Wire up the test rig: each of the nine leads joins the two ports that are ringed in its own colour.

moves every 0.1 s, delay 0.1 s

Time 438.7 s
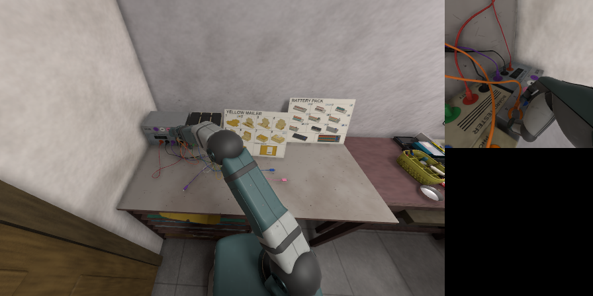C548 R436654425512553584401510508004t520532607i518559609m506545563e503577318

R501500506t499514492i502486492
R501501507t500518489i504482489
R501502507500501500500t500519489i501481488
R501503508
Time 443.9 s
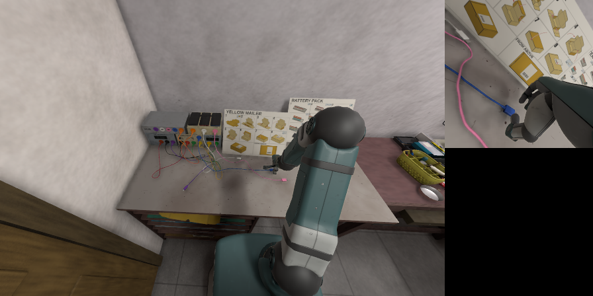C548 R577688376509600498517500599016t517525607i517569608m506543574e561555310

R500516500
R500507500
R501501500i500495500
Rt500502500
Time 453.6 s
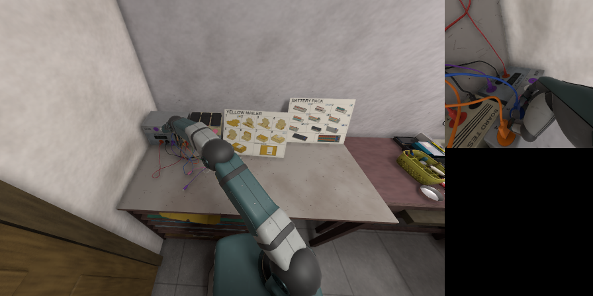C548 R427655426516570570401512511005t519532607i519559608m506545562e498589321

hold
Rt499506498i501492496m500500501
Rt499512494i502487492m500499502
Rt500518490i504482488
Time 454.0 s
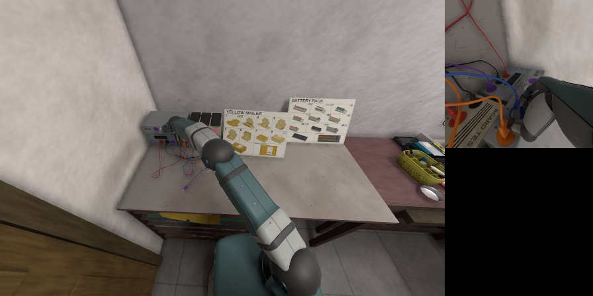C548 R427655426516569571401512511005t519532607i519559608m506545562e498588321

R502500503i504481488
R502500505t500519490m500500499
R502501507
R502501507500501500500m500501499
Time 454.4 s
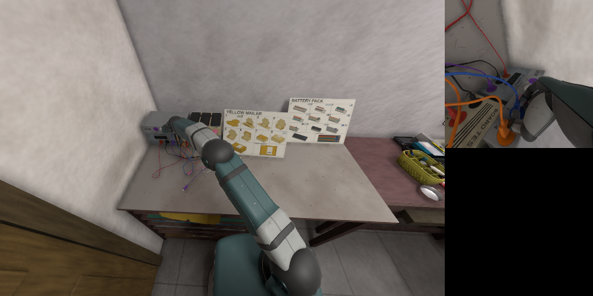C548 R427655427516569571401512511004t519533607i518559608m506544564e498589321

R502501508
R502502509
hold
Rt500520489i503482490
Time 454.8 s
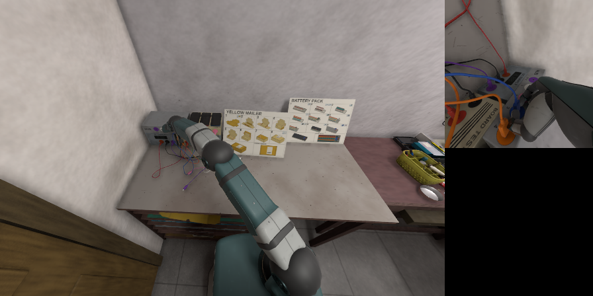C548 R426655428516569570401512511005t520532607i519559607m506545563e497591322

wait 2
R502501505t500511495i501490496
R502501504t499500500i500499500
R502501502500500500500t500497500i500502500
R502501500t499495501i500504499
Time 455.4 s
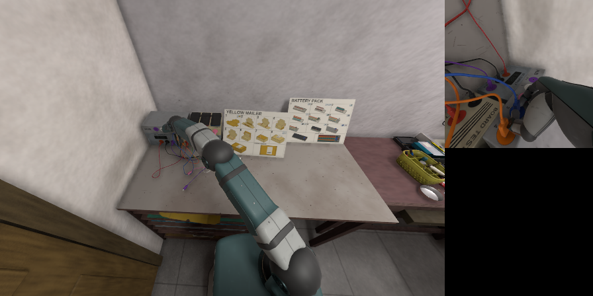C548 R427655428516569571401512511005t520532607i518559607m506545563e498590322

R501498493t499494501i500506500m500499503
R500496484498500501500t499497500i499503500m500499505
R504497470495503504500t499495500i499504501m500499507
R509501457490507507500t499499499m500499507
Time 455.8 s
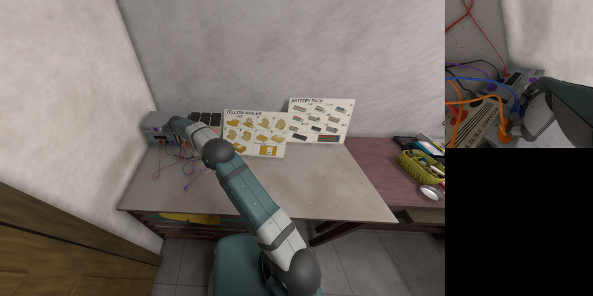C548 R427654425516570570401512511012t519527607i518565607m506544565e498586320

R518511452485513510500
R526522454482518512500m500500504
R530529457481520512500i500501500
R531529458481521512500
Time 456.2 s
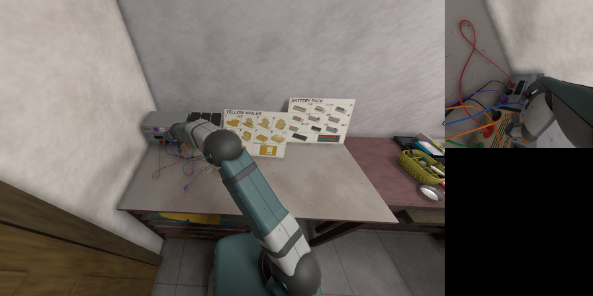C548 R433659406516583554403502525014t518526606i518567608m506543573e502572312

R530528458481522511500
R530529457482522511500
R529528459483522510500
R527525462485520509500
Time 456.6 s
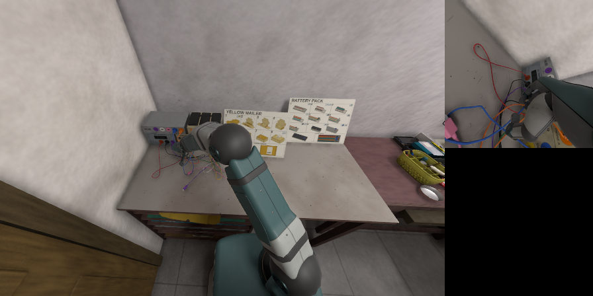C548 R445671388513596526416496553014t518526606i518567608m506544574e506564308

R520519471488516507500
R513513481492510504500
R506507491496505502500
hold
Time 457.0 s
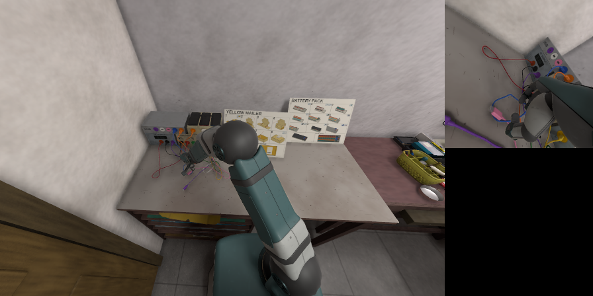C548 R453680375506600508430499572015t518526606i518568608m506544574e508561306

hold
hold
R504499502499503501500t500505500i500495500
R509499505498507503500
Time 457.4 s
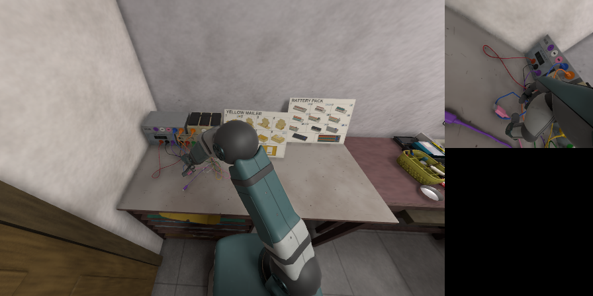C548 R454680374506600506431499573014t518526606i518567608m506544574e508561306

R518500509496515507500
R525502512494521510500t499500499i500499499
R527506514493524512500t500505498i501494497m500500498
R525510515493523511500t500499500i501498500m499500500
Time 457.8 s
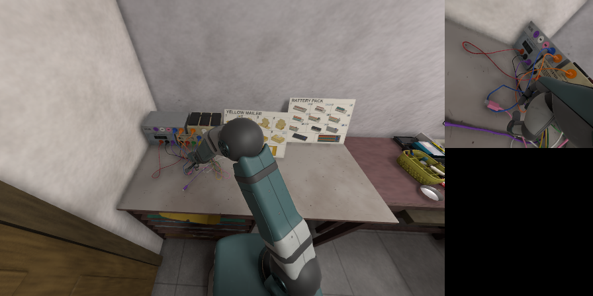C548 R461681377495600500450498587008t517530606i518563607m506544574e511560308

R520510512494518509500t500504498i501494498m500500498
R513507509497512506500t500499501i499503501m500500502
R507504504i499503501
Rm500500502
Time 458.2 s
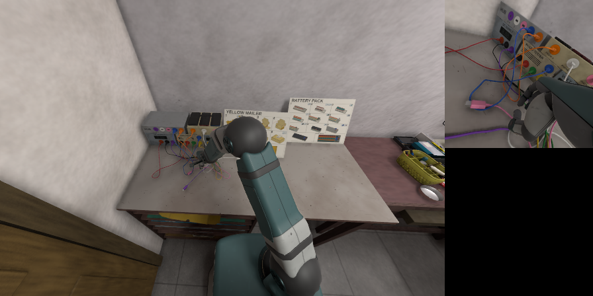C548 R467684381483598495471500596004t518533605i518560606m506544573e514562311

R501500501500500500500
hold
R500501500
R495507498499499500500
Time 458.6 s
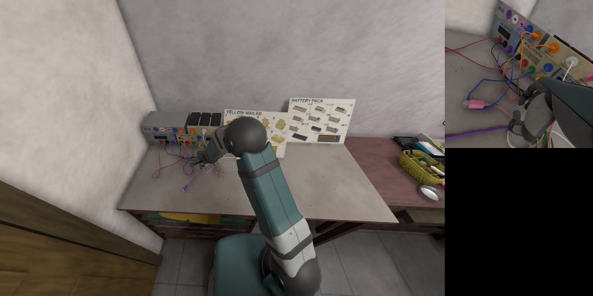C548 R468684382483598495472500596006t518532606i518563607m506544574e514562312

R490514497499498500500
R490519498
R493519499500499500500
R497513499500499500500
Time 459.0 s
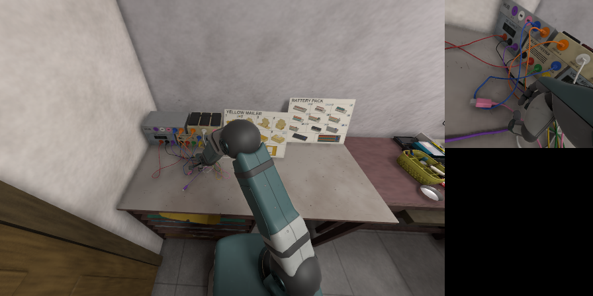C548 R465689381484598494470500595006t518532606i518563607m506544574e512566314

hold
hold
hold
Rt500505500i500495500
hold
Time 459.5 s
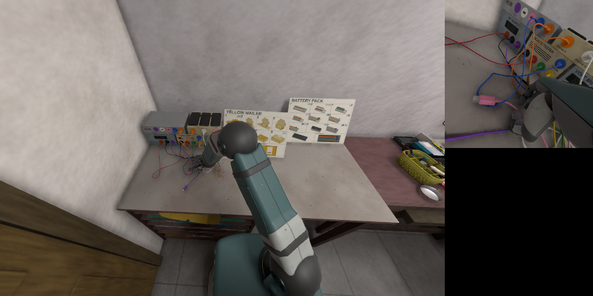C548 R464692381484598494469501595006t518532606i518563607m506544574e510568315

R500500500i501495500
Ri501495500
Ri501495500
Rt500496500i500495500
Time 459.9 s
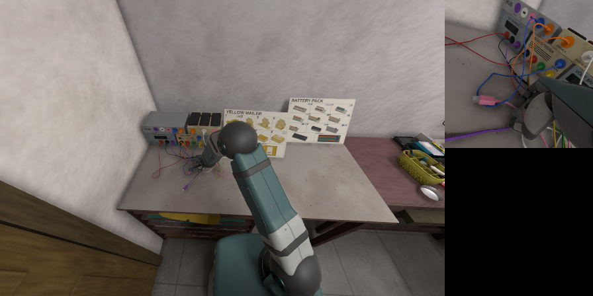C548 R464692381484598494469500595000t518537606i519557608m506544574e510568315

Ri500495500
R500500500i500495499
R500501500i501495499
R500502500t500501500i500499499
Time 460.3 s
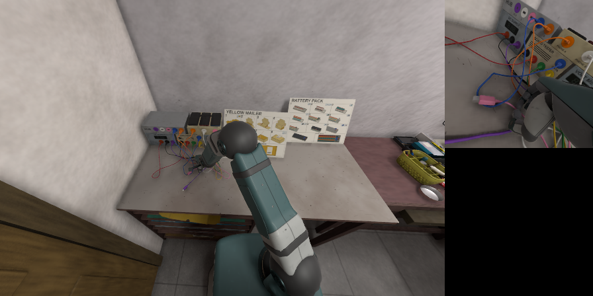C548 R464692381484598494469500595000t518533606i519551608m506544574e510568315

R500503500t500504499i500498499m500500497
Rt500505499i500498499
R500502500m500500497
Rt501504499i501497498m500500497
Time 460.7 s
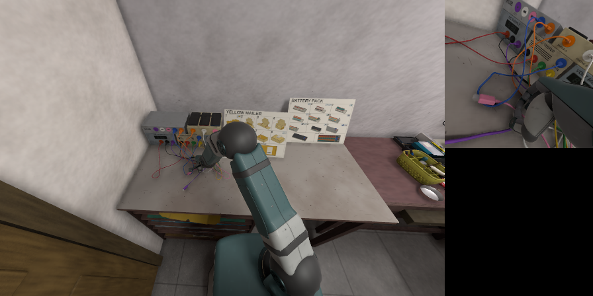C548 R464693381484598494469500595000t518535605i520549607m506544572e510569316

Rm500500497
Rt500504499m500500497
Rm500500497
Rm500500497
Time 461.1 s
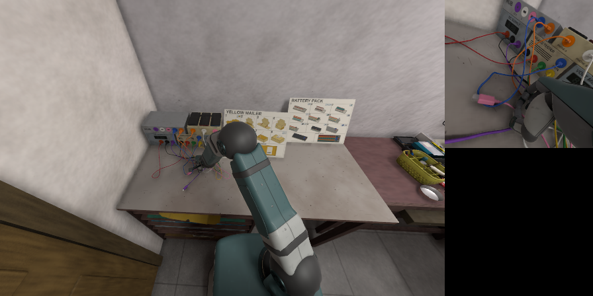C548 R464693381484598494469500595000t518536605i520549607m506544569e510569316

R501501500t500505499i500496498m500500497
R505496501500501500500t501508497i501493496m500501498
R510490501500502500500t501509496i501492495m500501498
R519487500500503500500t501509496m500501498
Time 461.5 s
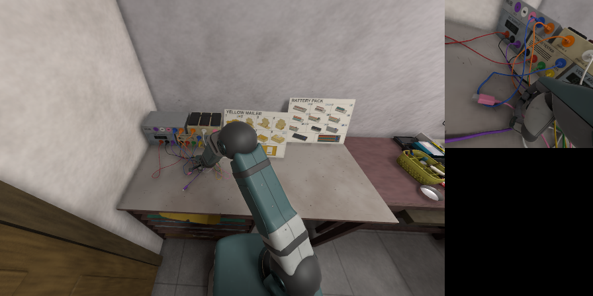C548 R464693381484598494469500595000t518536606i520549607m506544566e510568315

R527486499500504500500t501507497i502494496
R528483497500505500500t501505498i501496497
R525479494500504500500
R522476490500503500500
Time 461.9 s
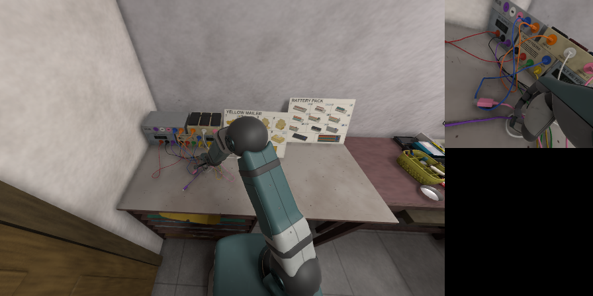C548 R474687380483598495475500597000t518536606i519549608m507545564e516562312

R520475488500502500500
R517475487500502500500
R516475485
R515474484499501499500i500495497
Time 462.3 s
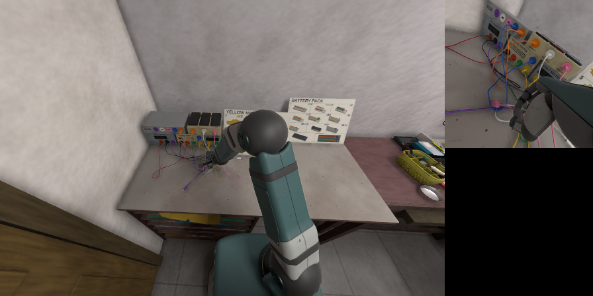C548 R482677376483598497479500598000t518536606i520549608m506545563e522553305

R514475485499501499500
R511480487
R508486490500501500500
R504492495
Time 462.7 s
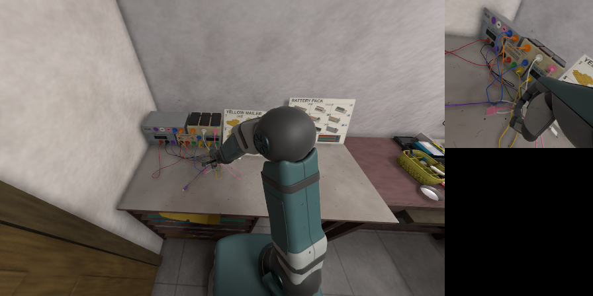C548 R487667369483599496480500598000t518536606i519549608m507545563e527546295

hold
hold
hold
hold
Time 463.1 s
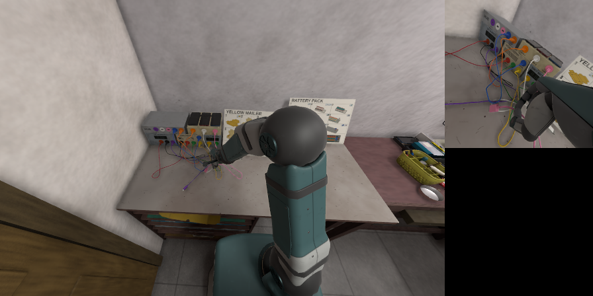C548 R488665368483598496480500598000t518536606i519549608m507545563e529544293

R503500497499497497500
R507500494498492493500
R512499489497486487500
R517499486496479482500
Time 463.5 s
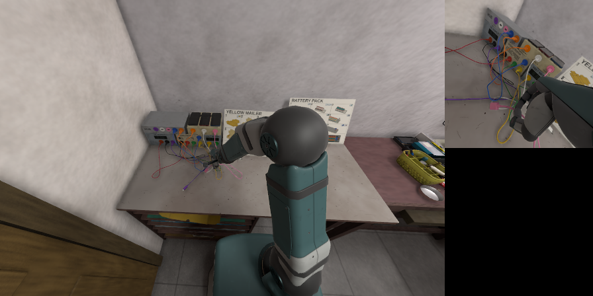C548 R490665367488599495476502597000t518536606i519549608m507545563e529544292

R521500483495475480500
R524500483493473480500
R525500482492471480500
R525500483491470482500i501495496
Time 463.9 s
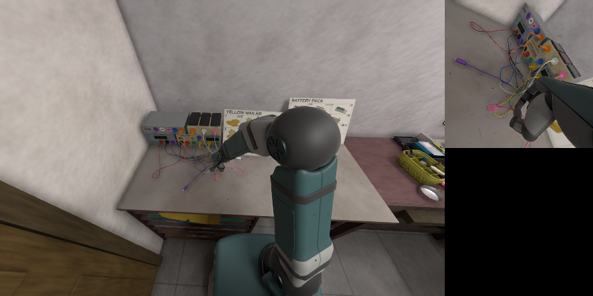C548 R499665360517598489449518584000t518536606i519549608m507545563e531542290

R526501484491469483500t501506497i502494496
R528501485490469485500t501507496i502493495
R530501486489469486500t501508496i502492495
R531501487487469488500t501509495i502492494m500500499
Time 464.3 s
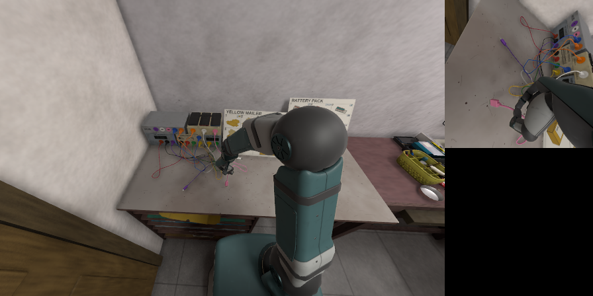C548 R509665354542590490428539557000t518536606i519549608m507545563e532542289

R534502488486468490500i502491494
R537502491485469492500t501510495
R541502493484469495500
R544502496482469497500
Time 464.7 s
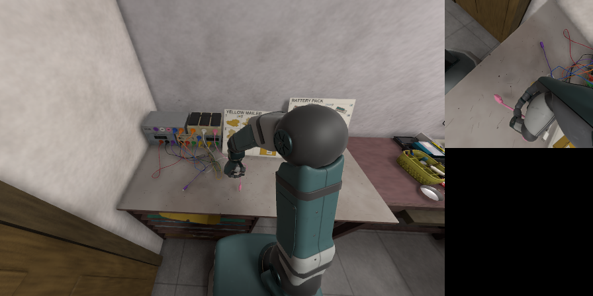C548 R524665349559581498420559507000t518536606i520549608m507545563e535543292

R547503500481469501500
R549504504481471504500
R549505509481473508500
R548506514482476511500
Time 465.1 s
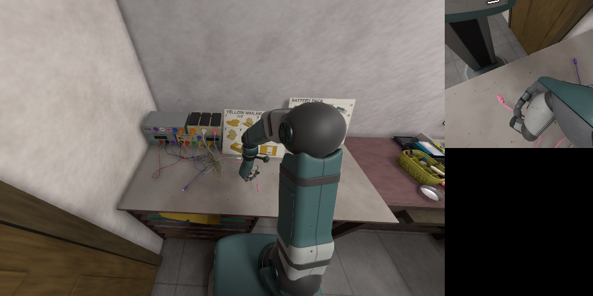C548 R544667348558581504427554459000t518537606i520549608m507545562e540546300

R547507520483478513500
R545508524485481515500
R543510528487482516500
R540513530489484517500
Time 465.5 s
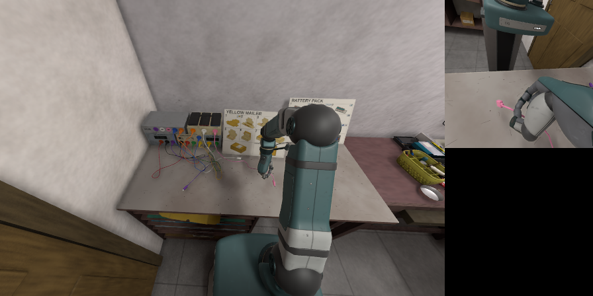C548 R564669355541591499438528427000t518537606i520549608m507545562e551556313

R533521530491484517500
R524529527493485516500
R504538518496488510500
R488542509499492504500
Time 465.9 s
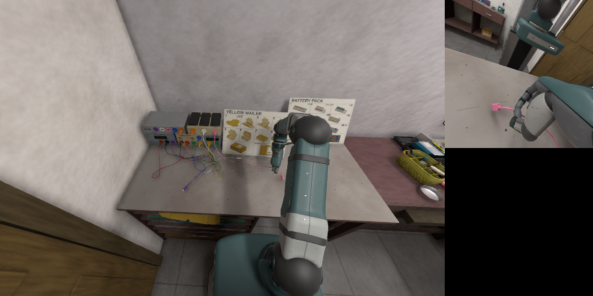C548 R577677366518598493452503412000t518537606i520549608m507545562e561574327

R482536503500495500500
R487525501
R494513500t501508496i502492494
R499504499501500500500t500506497i501494496
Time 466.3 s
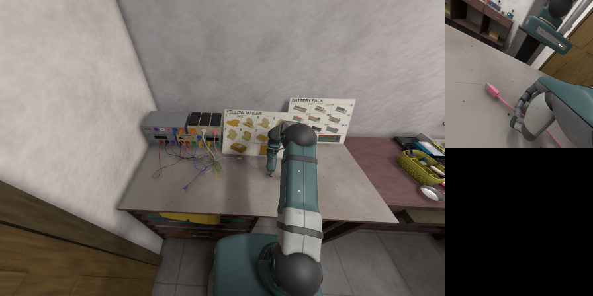C548 R573691368516598492459499409000t518537606i520549608m507545562e560584333

R500500500t500505498i501495497
Rm500500501
Rt500505498
Rt500504498i500497497
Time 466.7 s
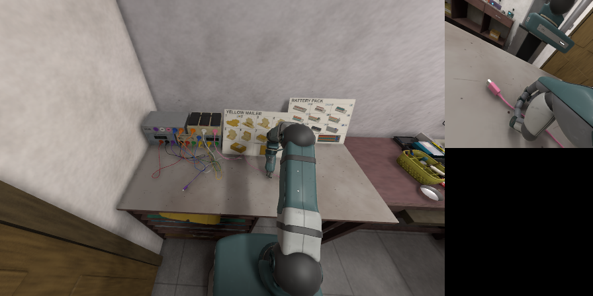C548 R572693369516598493460500408000t518536607i520549608m507545563e559584333

Rt500499500i499505499m500500502
Rt500492500i498515500m500499507
Rt500490500i498517500m500499509
Rt500491500
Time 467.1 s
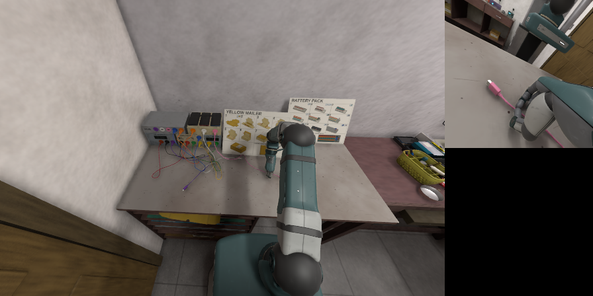C548 R572693369516598493460500408000t517535606i519554607m507544566e559584333

Rm500500505
hold
Ri500501500
hold
